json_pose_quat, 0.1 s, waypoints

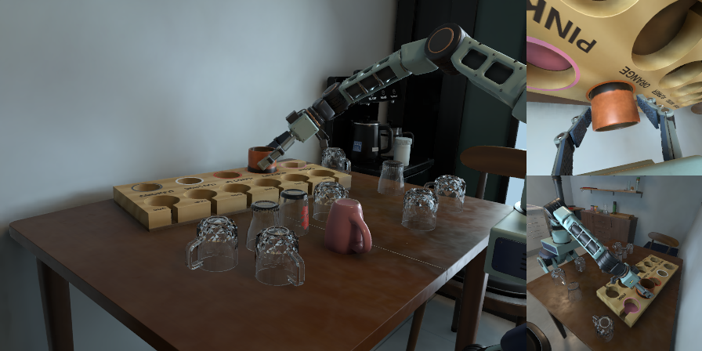R 796 -57 78, 54 52 -66, -71 70 -3, 96. Camera -81 898 373, 65 -71 -26, -73 -68 2
{"arm": {"position": [0.796, -0.057, 0.078], "rotation": [0.383, -0.358, 0.839, 0.145], "gripper": 0.096}}

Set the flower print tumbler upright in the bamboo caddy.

{"arm": {"position": [0.787, -0.064, 0.096], "rotation": [0.383, -0.357, 0.839, 0.145]}}
